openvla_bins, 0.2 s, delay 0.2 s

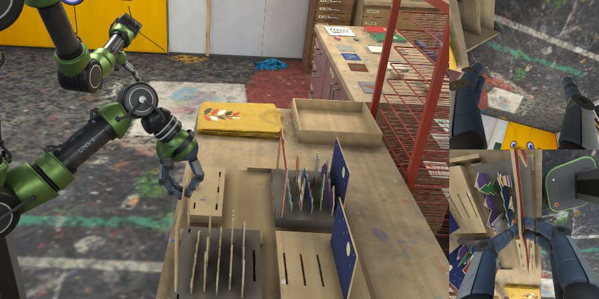R -96 94 1055, 6 88 48, -100 3 7, 0, tips 0 -12 146, 12 5 144, -12 5 144. L -399 -252 1763, 3 73 68, -98 16 -13, 126, tips 0 75 145, 12 -74 147, -12 -74 147. Camera 845, 4 -88 -48

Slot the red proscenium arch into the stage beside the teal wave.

128 128 128 128 128 128 0 128 128 128 128 128 128 128 128 128 128 128 128 128 128 128 255 128 128 128 128 128 128 128 128 128
